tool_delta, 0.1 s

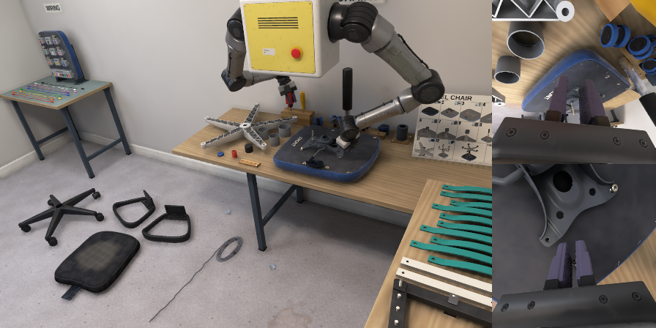R 345 884 1492, 8 86 50, 82 -34 46, 10. L 148 812 1936, 27 91 -30, 96 -29 -1, 20. Base. Camera 1640, -7 52 85, 99 14 0

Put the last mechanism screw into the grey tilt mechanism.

R493499503518480489497 B500500500
